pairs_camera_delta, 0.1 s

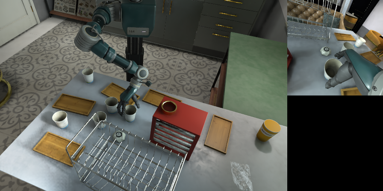R -76 82 1108, 9 86 50, -83 35 -44, 95, tips 15 -8 124, 24 102 126, 6 102 125, -10 40 66, -21 39 60. Base. Camera 947, 5 -69 -73

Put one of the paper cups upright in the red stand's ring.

position x=+0 y=+0 z=+1 grip=-1 thumb thumb_x=+0 thumb_y=+1 thumb_z=+0 index index_x=+0 index_y=+0 index_z=+0 middle middle_x=+0 middle_y=-1 middle_z=+0 ring ring_x=+0 ring_y=+0 ring_z=+0 little little_x=+1 little_y=+0 little_z=-1
